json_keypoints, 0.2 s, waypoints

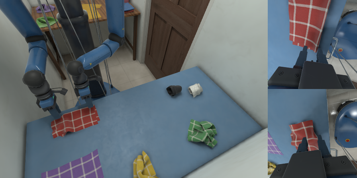R 357 -201 799, 29 2 -96, -95 -6 -29, 32. L 345 -29 799, 29 2 -96, -95 -7 -29, 31. Base. Camera 786 62 1444, -57 22 -79, 33 94 2
{"right": {"points": [321.9, -203.8, 913.3, 381.9, -199.8, 806.3, 332.4, -203.1, 791.0]}, "left": {"points": [310.6, -32.0, 913.6, 320.7, -31.2, 791.3, 369.6, -27.7, 806.1]}, "base": [0.0, 0.0, 0.000]}

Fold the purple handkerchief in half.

{"right": {"points": [340.0, -208.2, 928.6, 390.3, -204.6, 816.4, 337.6, -208.1, 805.6]}, "left": {"points": [327.5, -32.9, 928.4, 325.0, -32.1, 805.5, 376.6, -28.5, 815.8]}, "base": [-0.1, -0.1, 0.000]}
